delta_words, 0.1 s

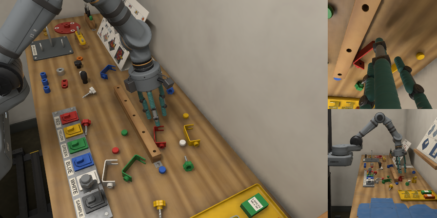R -1 608 601, 22 97 -11, -9 14 99, 50. Base. Camera 672, 3 69 73, 100 -4 0

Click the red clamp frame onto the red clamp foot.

R right 1 down 8 B500500500
